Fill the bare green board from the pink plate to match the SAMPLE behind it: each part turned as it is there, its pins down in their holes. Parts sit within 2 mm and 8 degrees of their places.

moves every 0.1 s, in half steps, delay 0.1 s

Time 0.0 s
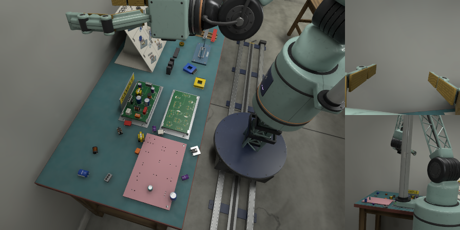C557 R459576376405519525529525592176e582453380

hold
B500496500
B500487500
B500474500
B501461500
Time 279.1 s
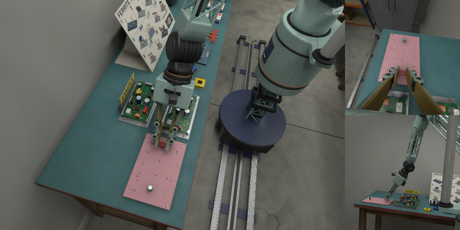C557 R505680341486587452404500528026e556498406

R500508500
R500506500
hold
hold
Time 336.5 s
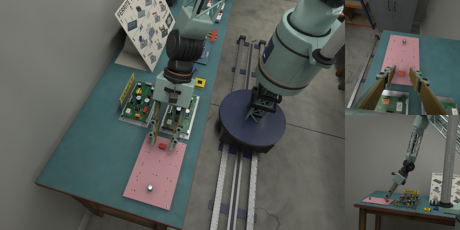C557 R505677341486586452404500528053e557496407

hold
hold
R500508500500498500484
R500516500
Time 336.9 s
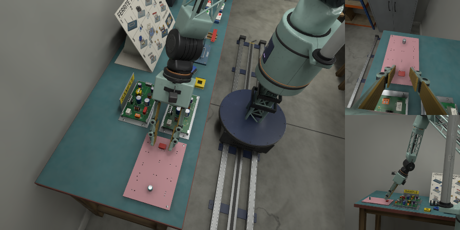C557 R505677341486587452404500528053e557496407

R500520500
R500518500
R500512500
R500510500
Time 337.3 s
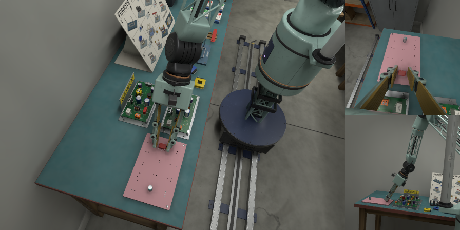C557 R505681341487587452404500527037e556499406

hold
hold
hold
R500500500500500500463
hold
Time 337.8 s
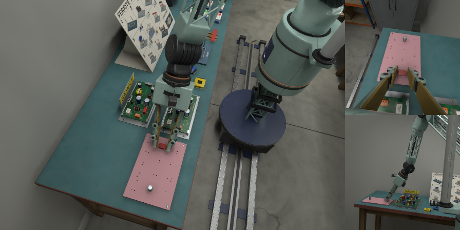C557 R505682341486587452404500527037e555499406

hold
hold
hold
hold
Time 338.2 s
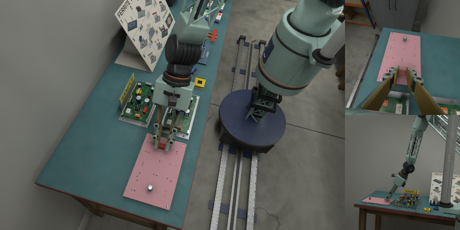C557 R505682341487587452404500527026e555500406

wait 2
R500496500
R500492500
R500488500
R500488500
hold
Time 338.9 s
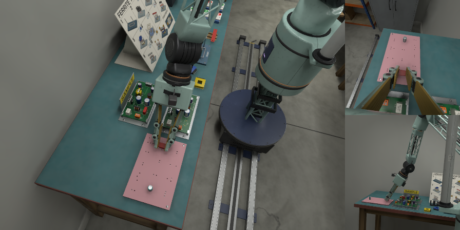C557 R505680341486586452404500527026e556498406

R502500500500502500500
R502508500
R502512500
R500512500
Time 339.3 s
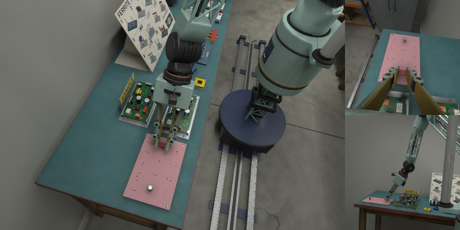C557 R505680341486587452404500528026e556498406

R500508500
R500504500
hold
hold
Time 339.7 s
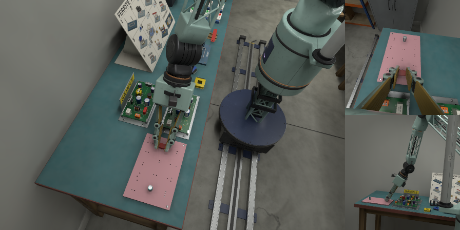C557 R505682341486586452404500528026e555499406

R500500500500500500510
hold
hold
hold
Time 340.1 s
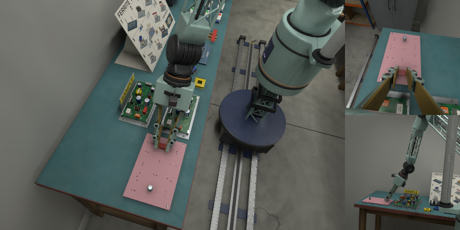C557 R505682341486586452404500528035e555499406

hold
hold
R500494500500500500517
R500486500
R500480500
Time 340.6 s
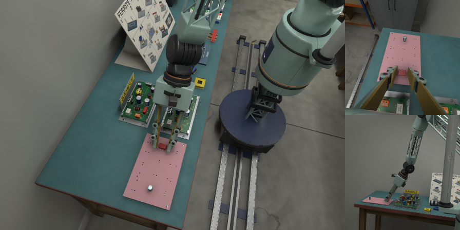C557 R505682341486586452404500528045e555499406

R500482500
R500486500
R500490500
hold
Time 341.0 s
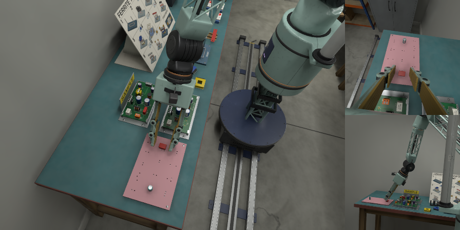C557 R505678341486586452404500528053e557496407

R500498498
hold
hold
hold
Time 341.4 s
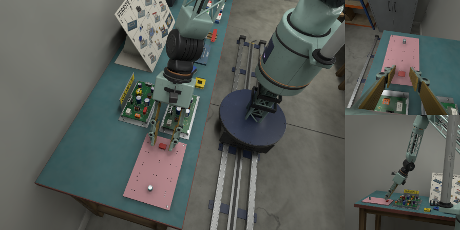C557 R505677341486587452404500528053e557496407

R500508502500500500484
R500516502
R500520500
R500518500
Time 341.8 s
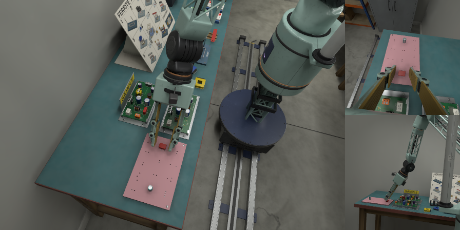C557 R505679341486587452404500528044e557497406

R500512500
R500510500
R500504500
hold
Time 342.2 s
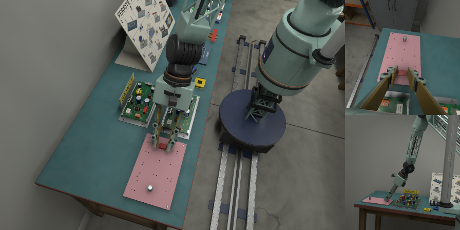C557 R506682341486587452404500528037e555499406

hold
R500500500500500500463
hold
hold
hold
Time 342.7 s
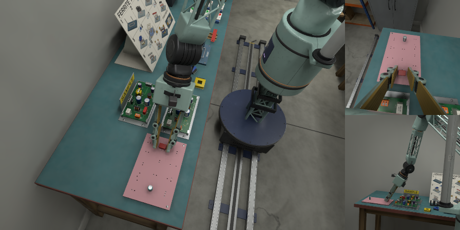C557 R505682341486587452404500528036e555499406

hold
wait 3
R500496500
R500492500
R500488500
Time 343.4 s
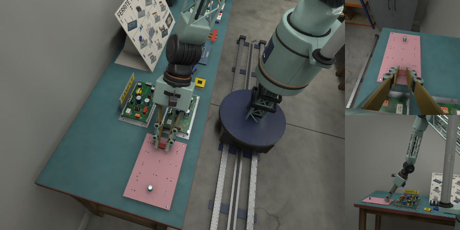C557 R505682341486586452404500528026e555499406

R500490500
R500494500
hold
R500506500
